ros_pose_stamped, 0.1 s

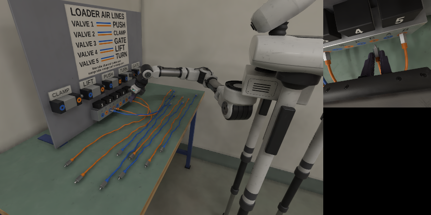R 844 -79 71, 49 1 -87, 2 -100 -1, 14. Base. Camera 276 750 503, 36 -82 -44, -91 -41 2
pose: {position: {x: 0.8444, y: -0.0790, z: 0.0706}, orientation: {x: -0.968, y: -0.009, z: -0.252, w: 0.005}}
gripper: {position: 0.0144}
base: {forward: 0.0000, left: 0.0000, turn_left: 0.000}

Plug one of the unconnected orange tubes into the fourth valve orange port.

pose: {position: {x: 0.8516, y: -0.0792, z: 0.0706}, orientation: {x: -0.968, y: -0.009, z: -0.252, w: 0.005}}
gripper: {position: 0.0000}
base: {forward: 0.0001, left: 0.0000, turn_left: 0.000}
